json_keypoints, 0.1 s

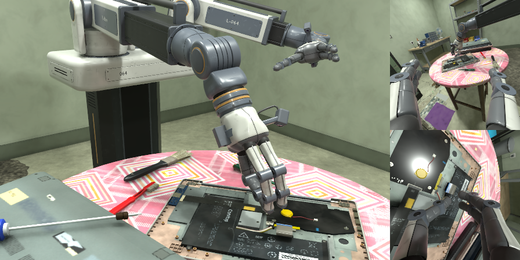R 818 -268 73, 57 -2 -82, 77 -33 54, 13, tips 0 -16 146, 12 14 147, -12 14 147. L 554 160 209, 47 -88 -7, -85 -43 -30, 126, tips 0 75 145, 12 -74 147, -12 -74 147. Camera 1139 -664 367, -74 58 -34, 61 79 0
{"right": {"points": [750.1, -266.2, 171.1, 805.7, -263.0, 63.6, 831.2, -274.0, 81.5], "thumb": [0.0, -16.2, 145.5], "index": [11.5, 13.9, 146.7], "middle": [-11.5, 13.9, 146.7]}, "left": {"points": [496.9, 265.0, 217.5, 491.4, 127.9, 187.2, 615.6, 191.1, 231.0], "thumb": [0.0, 75.2, 145.4], "index": [11.5, -74.1, 146.5], "middle": [-11.5, -74.1, 146.5]}}

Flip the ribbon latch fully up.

{"right": {"points": [735.6, -261.7, 168.4, 798.7, -255.2, 66.1, 814.7, -258.7, 77.6], "thumb": [0.0, -9.8, 142.5], "index": [11.5, 6.9, 144.2], "middle": [-11.5, 6.9, 144.2]}, "left": {"points": [496.8, 265.0, 217.5, 491.4, 127.9, 187.1, 615.6, 191.2, 231.0]}}
